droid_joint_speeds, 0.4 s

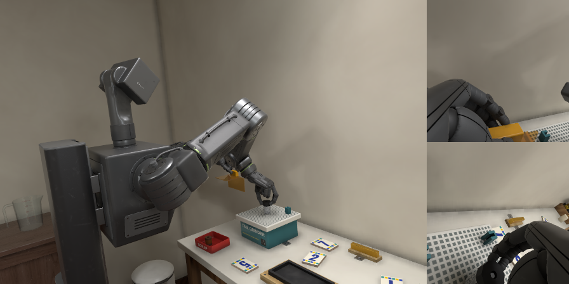R joints 116 -4 -130 84 97 -81 137, 535 -17 936, 0 -1 -100, 53 -85 1, 22, tips 3 22 103, 21 57 105, 6 57 104, -9 36 47, -18 35 42. L joints 55 66 -50 112 85 -44 56, 540 180 1023, 0 -74 -67, -100 0 0, 11, tips 13 -27 104, 20 -51 105, 5 -51 105, -9 -36 47, -18 -35 43. Torso joints 687. Base. Camera -194 -845 1321, 53 84 -13, 83 -54 -10

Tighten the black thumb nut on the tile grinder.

[0.20, 0.17, 0.02, 0.26, -0.04, 0.14, -0.01, 0.58, 0.002, -0.019, 0.000, 0.001, 0.015, 0.000, 0.000, 0.015, 0.001, 0.000, 0.000, 0.000, 0.000, 0.000, 0.000, 0.01, 0.00, 0.00, 0.01, -0.01, -0.01, 0.01, 1.00, 0.000, 0.000, 0.000, 0.000, 0.000, 0.000, 0.000, 0.000, 0.000, 0.000, 0.000, 0.000, 0.000, 0.000, 0.000, -0.002, 0.000, 0.000, 0.002]
